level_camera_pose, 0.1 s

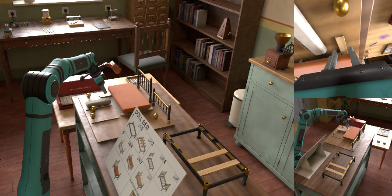R -241 832 1552, 34 93 15, -41 0 91, 35. Base. Camera 889, 2 49 87, 100 -3 0
R440708638534593515459500591035 B500500500

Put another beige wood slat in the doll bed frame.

R440709638
